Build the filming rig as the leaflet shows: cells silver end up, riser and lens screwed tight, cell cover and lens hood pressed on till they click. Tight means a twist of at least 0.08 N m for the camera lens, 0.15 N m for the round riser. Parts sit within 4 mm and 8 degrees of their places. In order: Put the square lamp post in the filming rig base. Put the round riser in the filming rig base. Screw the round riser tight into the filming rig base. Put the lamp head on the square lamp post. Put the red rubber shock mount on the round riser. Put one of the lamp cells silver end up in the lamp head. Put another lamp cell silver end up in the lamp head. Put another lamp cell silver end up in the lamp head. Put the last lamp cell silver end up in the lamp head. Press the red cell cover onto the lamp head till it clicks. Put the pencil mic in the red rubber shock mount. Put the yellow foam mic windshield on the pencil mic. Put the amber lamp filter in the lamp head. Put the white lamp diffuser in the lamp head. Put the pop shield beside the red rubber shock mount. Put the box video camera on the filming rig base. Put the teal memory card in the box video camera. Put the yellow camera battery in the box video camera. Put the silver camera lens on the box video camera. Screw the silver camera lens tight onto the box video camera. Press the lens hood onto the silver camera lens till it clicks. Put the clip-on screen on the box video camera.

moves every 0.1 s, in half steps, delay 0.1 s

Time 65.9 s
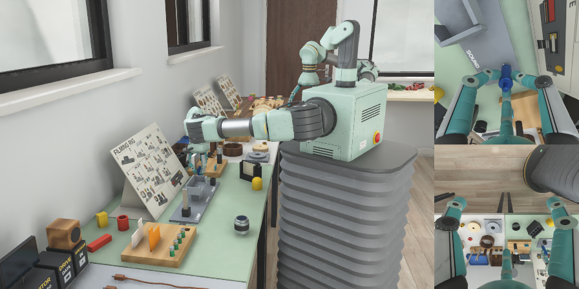C518 R605591675500600500430500428142t500418647i571541647m429541647e672556674 L478652629501600498400501507022t500517647i517490647m483490647e484587559

Lt500482489i475514484m523514484
Lt500483491m523513486
L502496498502504500500i477513485
L502496498502524500500
L502496498500550500500
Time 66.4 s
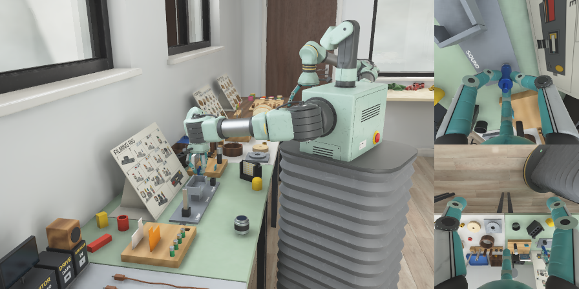C518 R605591675500600500430500428142t500418647i571541647m429541647e672556674 L478652629501600499401501512019t500516646i516491646m484491646e484587559

L502496500500586500500
L502496500500612500500
L502496500500626500500t500483491i476514485m524512485
L502496500500630500500t500480489i473515482m527514482
L502496500500630500500t500478487i470517479m529516479e505492508
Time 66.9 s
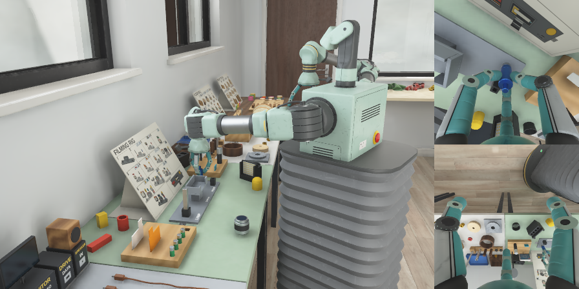C518 R605591675500600500430500428142t500418647i571541647m429541647e672556674 L478652629499600498445502583018t500515645i516491646m484491646e484583560

L504496498500630500500t500477486i469518477m531517477
L504496498500630500500
L504496498500632500500
L504496498500632498500
L504496496500628498500
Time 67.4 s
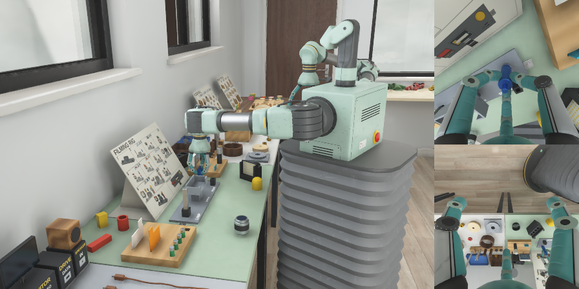C518 R605591675500600500430500428142t500418647i571541647m429541647e672556674 L479653629498600499546502589018t500515645i515491646m484491646e484579560

L504496496500608498500
L504496496502584500500
L502496496502560500500
L502496496500546500500
L502496496500538500500t500478487m532515477
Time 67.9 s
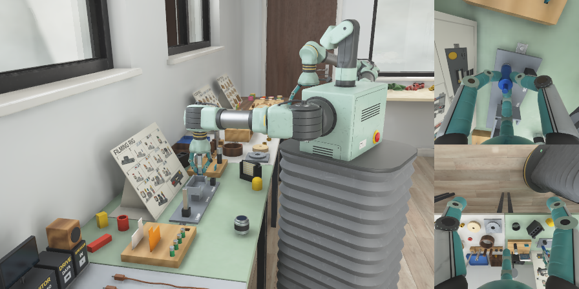C518 R605591675500600500430500428142t500418647i571541647m429541647e672556674 L479653629498600500591502541018t500515645i514490646m483492646e483577560

L504496496500536500500
L504496496500536500500i472521478m533513477
L504496496500538500500
L502496496500538498500
L502496496500536498500i474522478m535511477
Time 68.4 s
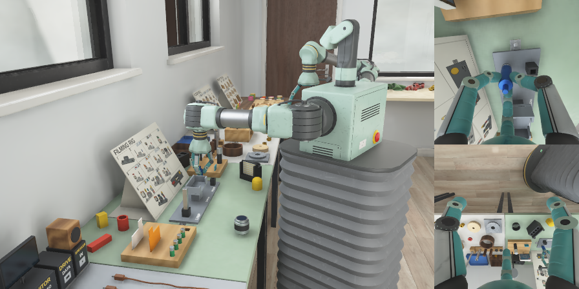C518 R605591675500600500430500428142t500418647i571541647m429541647e672556674 L479653629498600501599502512018t500515645i513489646m482493646e483576560

L502496496500524500500
hold
Li475524478m536509477
hold
hold
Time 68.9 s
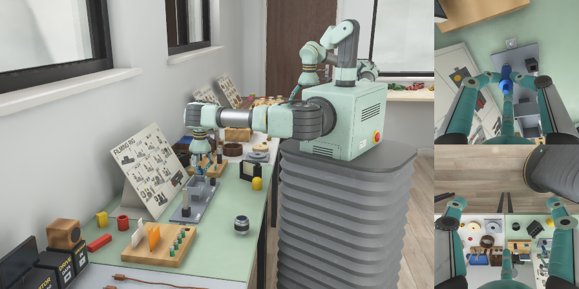C518 R605591675500600500430500428142t500418647i571541647m429541647e672556674 L479653629498600501600502502018t500515645i512489646m482494646e483575560

L501496494500526500500t499478487i476525478m537508476
L501496494500550500500
L501496494500566500500
L501496494500564500500t499478487i476526478m537507476
L501496494500546500500t499478487m538505476
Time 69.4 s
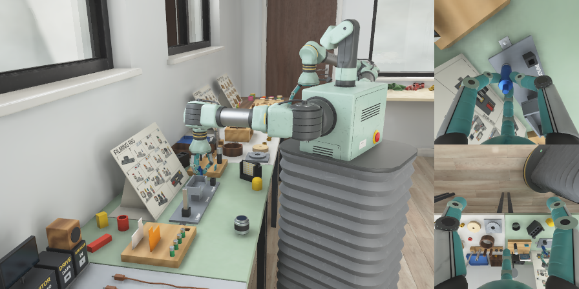C518 R605591675500600500430500428142t500418647i571541647m429541647e672556674 L479653629499600501595502468018t500514645i512486646m482496645e483574559

Lt499479487i478530477m538503476
Lt499479487i479532476m538501476
Lt499479487i479533476m539500476
Lt499479487i480534476
Lt498479488i480535476m539499477
Lt498479488
L502494498t498479487i480536475m539498476
Lt498479487i481537475m540497476
Lt498479488
Lt498479488i481538475m539497477
Lt498479487
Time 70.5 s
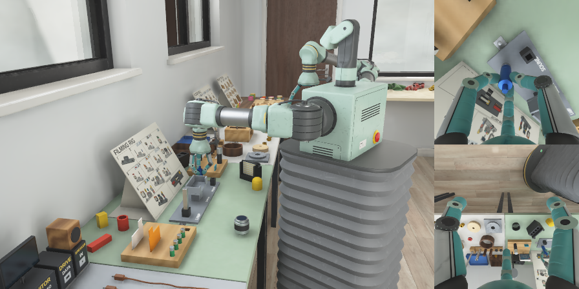C518 R605591675500600500430500428142t500418647i571541647m429541647e672556674 L479653628499600501592502460018t500515645i512486646m482496645e483574559

Lt498479487
Lt499489494i487521488m523500489
Lt500500501i499500500m501500500
Lt500501500i501499500m499499500
Lt500502500i503499500m498498500
Lt500503499i504500499m499497499
Lt500506500i506500500m498495500
Lt500506501i506502501m498494501
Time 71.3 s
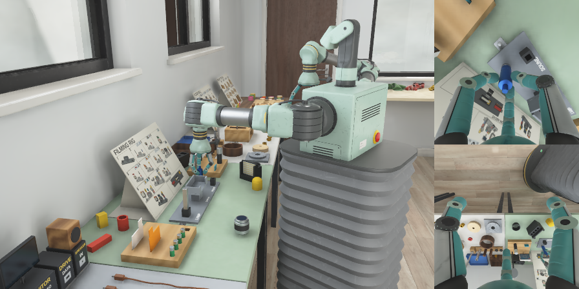C518 R605591675500600500430500428142t500418647i571541647m429541647e672556674 L480652629499600501591502459027t500519645i516484646m478494646e483574560

Lt500505501i505503501m499493501
Lm501496501
Lt500502500i502502500m501498500
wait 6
L500498496
hold
hold
L500488496
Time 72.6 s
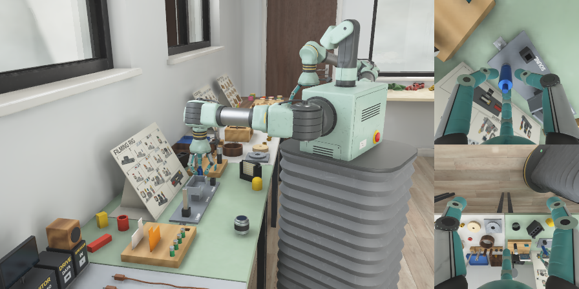C518 R605591675500600500430500428142t500418647i571541647m429541647e672556674 L479652629499600501591502459034t500525646i521488647m478488646e483574560

L502474496
L502452496
L504438498
L512430501500498500500
L528432503500496498500
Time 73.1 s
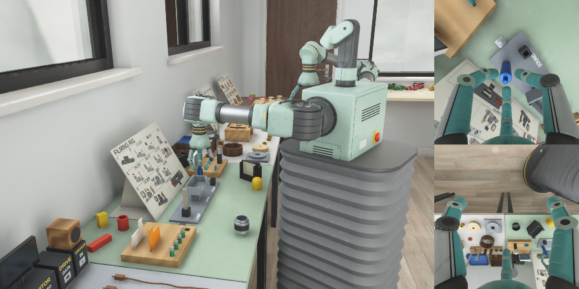C518 R605591675500600500430500428142t500418647i571541647m429541647e672556674 L480644629499600501591502459034t500525646i521488647m478488647e482567559

L561438512500494498500e514472519
L593448523500492498500t500504500i503498500m497498500
L619464531500492500500
L630476536500492500500t500504500i504498500m496498500
L636490535498492500500t500507500i507496500m494496500
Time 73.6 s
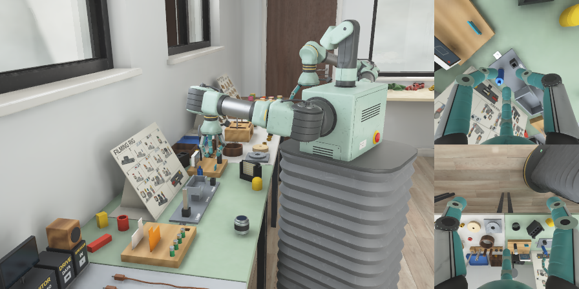C518 R605591675500600500430500428142t500418647i571541647m429541647e672556674 L498632634499600501593501464040t500528646i524486647m476486647e488561566

L636502535498492498500t500504500i504498500m496498500
L634516536500492498500t500511500i510494500m490494500
L626528532500492498500t500504500i504498500m496498500
L605536526500492500500t500508500i508496500m493496500
L580540521
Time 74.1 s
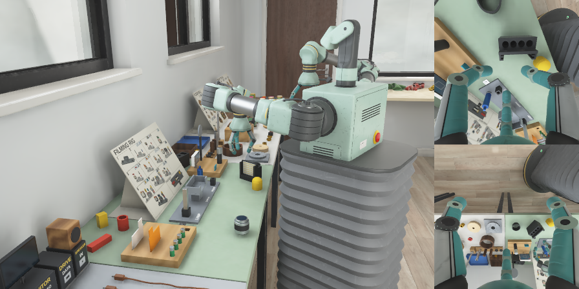C518 R605591675500600500430500428142t500418647i571541647m429541647e671556674 L529635644500600500596500471060t500538646i533481647m467481647e502564582

L551536511
L529528505502498500500m498499500
L510514499
hold
L500498496
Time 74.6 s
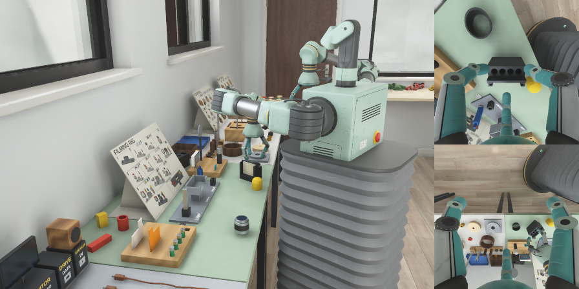C518 R605591675500600500430500428142t500418647i571541647m429541647e671556674 L539642647499600500596501473069t500543646i537479647m463479647e506569586

hold
hold
L498506496500500498500
L495516494e498522500
L495530494e500534500
L498540496
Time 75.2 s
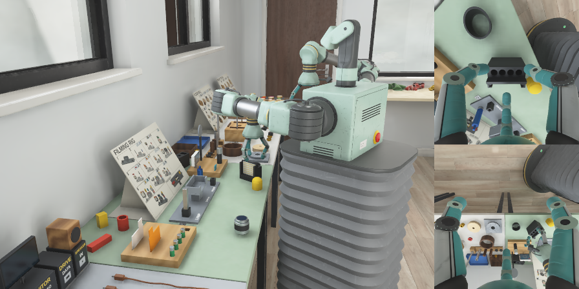C518 R605591675500600500430500428142t500418647i571541647m429541647e671556674 L538644647500600500596500473069t500543646i537479647m463479647e505572585

L500546496
L502546496
L502538496
L500528498t500496500i496502500m504502500
L500514498
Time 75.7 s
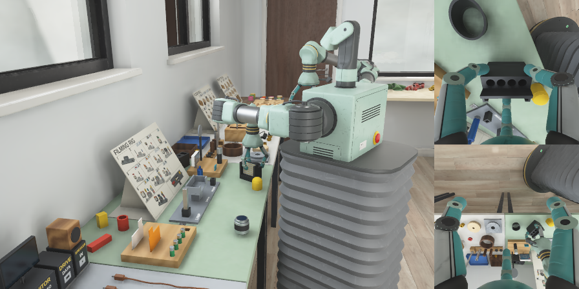C518 R605591675500600500430500428142t500418647i571541647m429541647e671556674 L538655647500600500596500473069t500543646i537479647m463479647e506579586

L500506496t500495500i495502500m504502500
Lt500495500i495502500m504503500
Lt500496500i496503500m504503500
Lt500496500i496503500m504503500
Lt500496500i496503500m505502500
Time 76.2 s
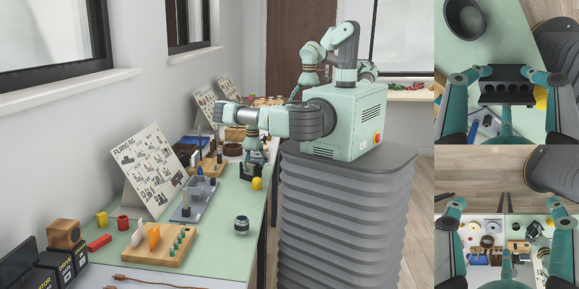C518 R605591675500600500430500428142t500418647i571541647m429541647e671556674 L538657647500600500596500473055t500535646i531483647m470483647e506579586

Lt500496500i495502500m505502500
Lt500496500i495502500m505502500
Lt500501500i495502500m500500499
Lt500501500i495503500
Li494503500
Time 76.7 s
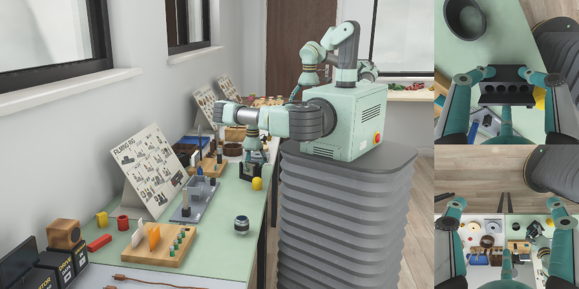C518 R605591675500600500430500428142t500418647i571541647m429541647e671556674 L538657647500600500596500473047t500533647i526486647m472484647e506579586

Lt500496499i495502498m505503499
Lt500490497i488506494m513507496
L500496496t500484495i482510490m521512492
L500490496t500485495i481509491m522512491
L500484496t500487495m523513490
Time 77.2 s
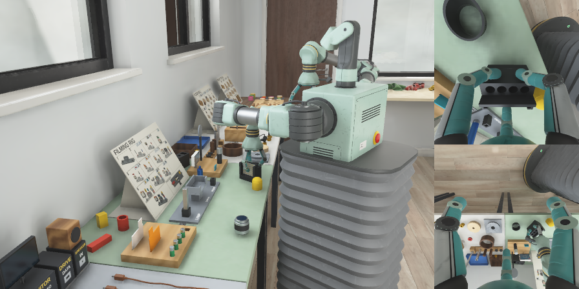C518 R605591675500600500430500428142t500418647i571541647m429541647e671556674 L538656646500600500596500473034t500524644i518496643m472484646e506579586

L502476498t500491497i485500495m525514489
L502470498i486498496m523514490
L500470498i486497496m522515490
L500474496i485496495
hold
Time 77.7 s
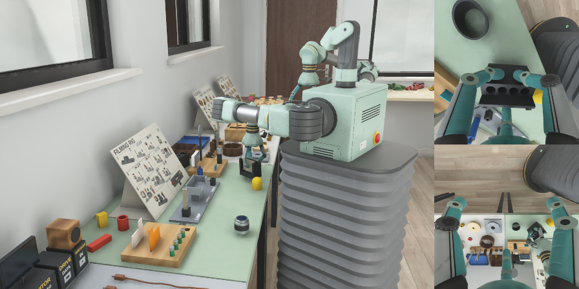C518 R605591675500600500430500428142t500418647i571541647m429541647e671556674 L538651647500600500596500473032t500522644i517496643m472484647e506575585

Li485496495
hold
hold
L497488492500496500500i485495495m524515489
L491478487500488500500
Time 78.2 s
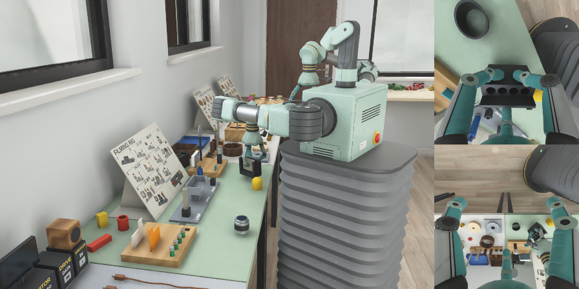C518 R605591675500600500430500428142t500418647i571541647m429541647e671556674 L538650646500600500596500473032t500522644i516495643m471484647e505575585

L479462474500476500500i485494495
L468450459500464498500
L452438440498452498500
L439432425498442498500
L427432412498434498500t499495497i486494495m525515488
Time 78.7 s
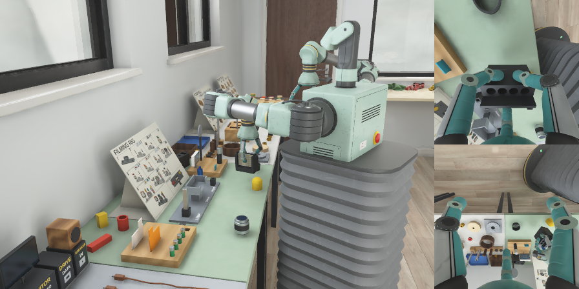C518 R605591675500600500430500428142t500418647i571541647m429541647e671556674 L529639636501600500600499504032t500521644i516494643m470484647e495568575

L423436405498432498500t500493497i487504494m525513490e425478407
L420444401498434500500
L418450401498436500500
L416458399498436500500i487500494
L416462397498436498500m523515490
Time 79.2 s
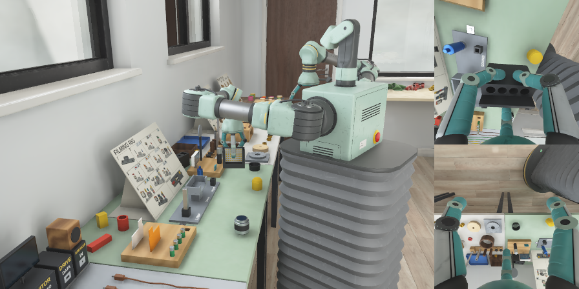C518 R605591675500600500430500428142t500418647i571541647m429541647e672556674 L511627613502600500583498556031t500521644i516498643m472483647e478563550

L414468396496436498500i487498495
L414470396496438498500m522516490
L414474396496438498500i487497495
L414478396498438500500
L414484394498438500500m523516489
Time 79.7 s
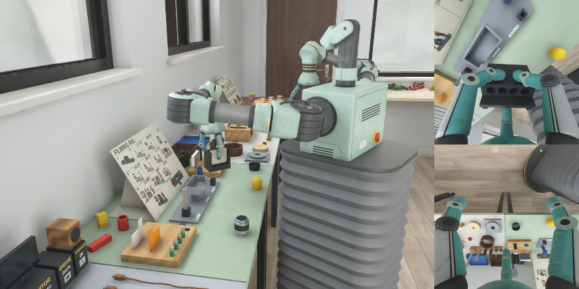C518 R605591675500600500430500428142t500418647i571541647m429541647e672556674 L491620589504600500544499590031t500521644i515498642m471484647e471561521

L414486394496438500500t500492496
L414492394496436498500i487496495
L416496397496434498500
L425504407496436498500
L436510422496442498500
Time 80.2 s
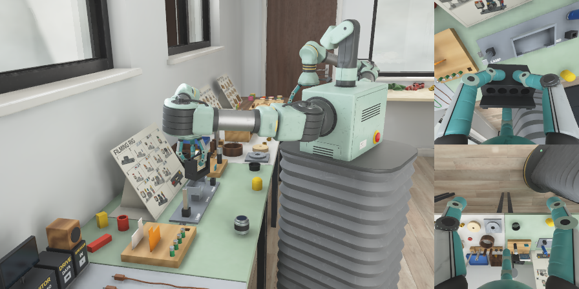C518 R605591675500600500430500428142t500418647i571541647m429541647e672556674 L471619564505600500493501600030t500521643i515497642m471484647e472563494

L457518444496452500500
L473520464496462500500t500493497i487496496m523517489
L488516483498476500500
L497508494
L502504498i487495496
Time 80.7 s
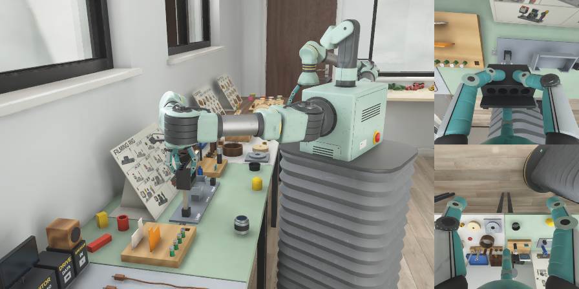C518 R605591675500600500430500428142t500418647i571541647m429541647e672556674 L464624556506600499466503594030t500521643i515497642m470485647e474566487

L504504500
hold
L502502498
L502500498i489501495m526512489
hold
